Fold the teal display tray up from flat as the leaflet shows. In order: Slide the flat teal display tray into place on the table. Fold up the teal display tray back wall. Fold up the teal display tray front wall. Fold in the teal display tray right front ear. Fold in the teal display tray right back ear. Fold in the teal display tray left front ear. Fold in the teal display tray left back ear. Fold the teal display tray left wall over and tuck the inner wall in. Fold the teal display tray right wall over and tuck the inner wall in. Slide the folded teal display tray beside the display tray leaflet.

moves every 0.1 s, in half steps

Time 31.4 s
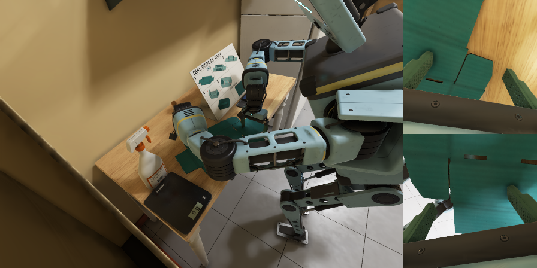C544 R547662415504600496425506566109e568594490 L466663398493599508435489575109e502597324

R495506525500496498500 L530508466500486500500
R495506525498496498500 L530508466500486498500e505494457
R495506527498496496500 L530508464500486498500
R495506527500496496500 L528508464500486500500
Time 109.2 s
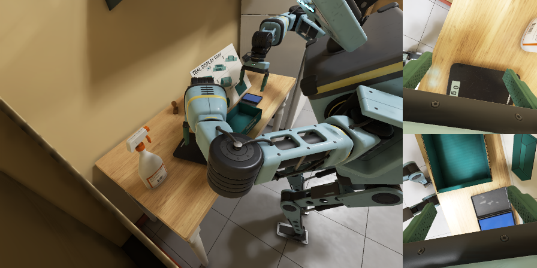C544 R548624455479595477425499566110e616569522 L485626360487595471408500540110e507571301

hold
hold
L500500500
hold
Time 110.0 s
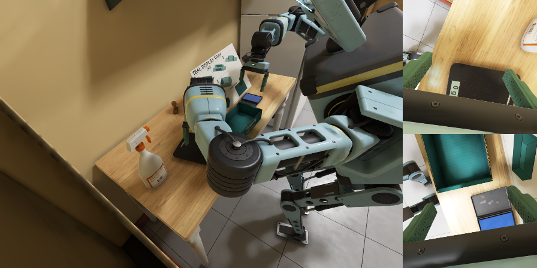C544 R548625455479595477424500565110e616569522 L485626360488595471408501540110e507571301

hold
hold
hold
hold
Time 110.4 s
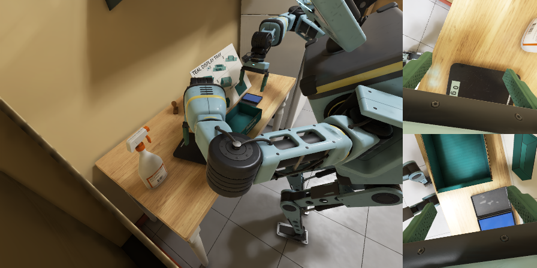C544 R548625455479595477424500565110e616569522 L485626360488595471408501540110e507571301

hold
hold
hold
hold
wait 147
done
